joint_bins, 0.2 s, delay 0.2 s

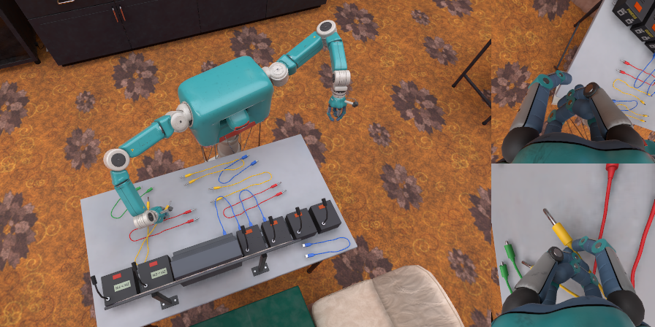R joints 46 95 -85 90 -53 70 -137, 268 -520 32, -30 40 -86, 51 -70 -50, 0, tips 0 17 96, 7 0 121, 0 -15 72, -8 0 121. L joints 82 118 -72 129 -70 63 6, 361 415 293, 38 -17 -91, 82 -38 42, 0, tips 0 -17 97, 12 0 123, 0 16 72, -12 0 123. Torso joints 498. Base. Camera 960 -478 1659, -39 25 -88, 51 86 1

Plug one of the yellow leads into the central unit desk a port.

125 144 131 140 149 107 168 0 128 128 128 128 128 128 128 128 128 128 128 128 128 128 128 128 128 128 128 0 128 128 128 128 128 128 128 128 128 128 128 128 128 128 128 128
